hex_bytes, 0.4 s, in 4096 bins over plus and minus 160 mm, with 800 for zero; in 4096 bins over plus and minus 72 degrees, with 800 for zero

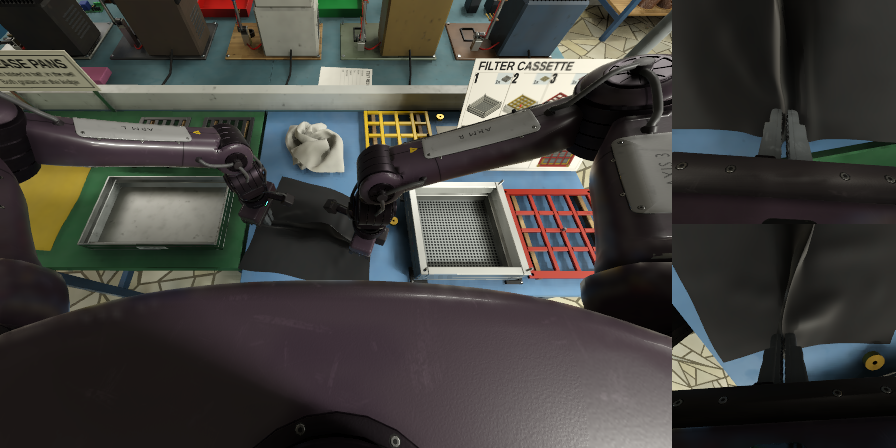R 69 609 222, 0 100 0, 34 0 94, 2. L -195 651 317, 0 100 0, -31 0 -95, 4. Base. Camera 667, 0 91 42, 100 0 0

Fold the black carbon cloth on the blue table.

8576F47568037FF85EFFF79C88D61580D7FB866FFF800800800
